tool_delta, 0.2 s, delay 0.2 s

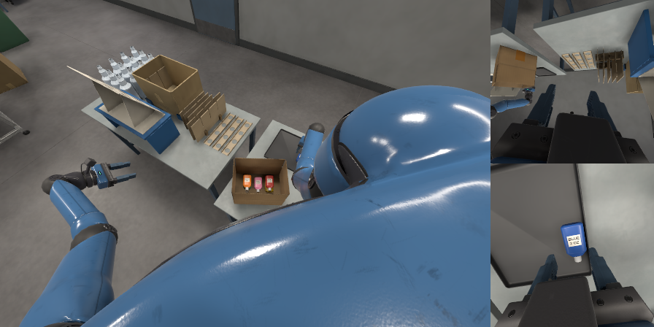R 354 856 530, 2 100 3, 85 0 -52, 56. L -533 681 329, 62 57 54, -58 -14 80, 56. Base. Head -30 62. Camera 947, 0 88 47, 100 0 0

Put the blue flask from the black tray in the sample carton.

R501503518500495500500 L500500500 B500500500
